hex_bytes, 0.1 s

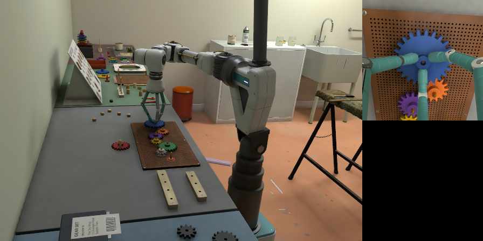R -90 579 1425, 0 100 0, 98 0 -22, 18, tips 0 -14 199, 14 8 199, -14 8 199. Base. Camera 625, 2 37 93, 100 -6 0

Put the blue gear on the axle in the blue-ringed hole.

8027F9821800800800FBA800800800800800800800800800800800800
